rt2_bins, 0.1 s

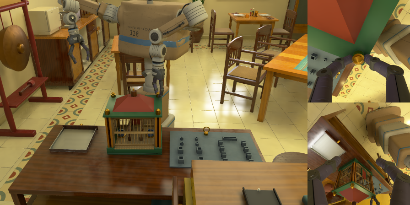R 325 -303 359, 7 24 -97, -96 26 0, 69, tips 0 -43 146, 0 42 147. L 327 215 249, 0 1 -100, -60 -80 0, 18, tips 0 17 145, 0 -17 146. Base. Camera 1432 790 854, -78 -42 -47, -47 88 -1

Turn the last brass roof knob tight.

0 128 128 128 128 128 128 115 128 128 128 128 128 128 128 128 128 128 128 104 247 128 132 129 128 122 130 128 128 128
